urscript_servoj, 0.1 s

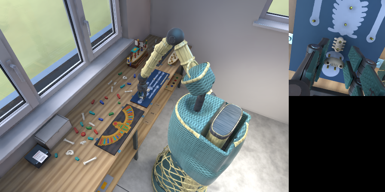R joints 144 0 11 121 -16 -24 102, 617 -129 47, 1 0 -100, -98 -22 -1, 37. Torso joints 522. Base. Camera -178 785 1348, 44 -52 -73, -76 -65 1
servoj([2.5164, -0.0033, 0.1972, 2.1199, -0.2796, -0.4116, 1.7728])
rq_move(172)
set_torso([0.522])
set_base([0.000, 0.000, 0.0000])

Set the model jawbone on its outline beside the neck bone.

servoj([2.4984, -0.0082, 0.1927, 2.1191, -0.2815, -0.3925, 1.7683])
rq_move(177)
set_base([0.000, 0.000, 0.0003])
